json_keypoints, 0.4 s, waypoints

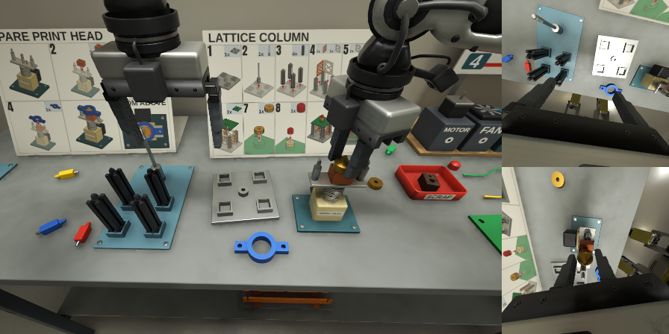R 402 -108 146, 0 0 -100, -91 -42 0, 35. L 369 148 195, 0 0 -100, 10 -99 0, 108. Base. Head 7 43. Camera 122 10 384, 72 9 -69, 12 -99 0
{"right": {"points": [401.6, -107.8, 265.6, 426.5, -96.6, 145.6, 376.7, -119.9, 145.7]}, "left": {"points": [368.6, 148.0, 315.4, 375.2, 84.5, 195.3, 361.9, 211.6, 195.4]}, "base": [0.0, 0.0, 0.000], "head": [0.119, 0.759]}

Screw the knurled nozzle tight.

{"right": {"points": [401.5, -108.0, 265.9, 407.2, -81.1, 145.9, 396.2, -135.0, 145.9]}, "left": {"points": [368.7, 148.0, 315.4, 375.4, 84.5, 195.4, 362.0, 211.6, 195.4]}}
